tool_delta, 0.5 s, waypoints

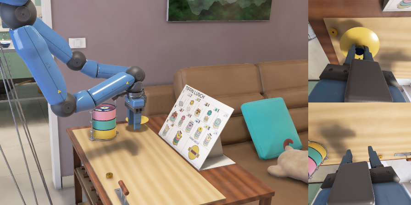R -70 566 1438, 0 100 0, 47 0 -88, 51. L -71 649 1762, 0 100 0, 22 0 -98, 27. Base. Camera 1539, 1 31 95, 100 -3 0

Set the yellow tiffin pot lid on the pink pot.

R500500457 L501500456500500500492 B500500500
